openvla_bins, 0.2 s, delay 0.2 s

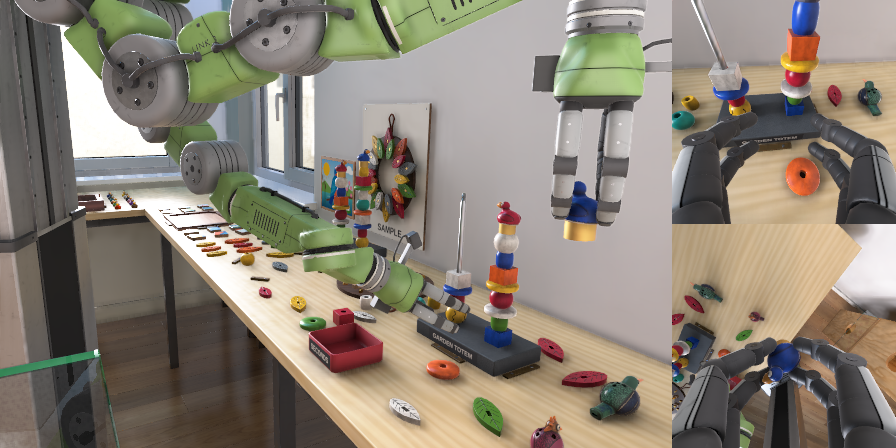R 229 -17 465, -1 98 22, -42 20 -89, 17, tips 19 -15 144, 18 18 145, -18 13 144, -18 -17 145. L 187 147 866, 79 43 43, 38 21 -90, 58, tips 18 37 147, 18 -37 147, -18 -37 147, -18 37 146. Base. Camera 1191, 1 -98 -22

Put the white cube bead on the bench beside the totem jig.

128 128 128 128 128 128 5 128 128 128 128 128 128 128 128 128 128 128 128 137 110 155 127 111 125 93 128 124 128 128 132 127 128 132 127 128 124 127 128 128 128
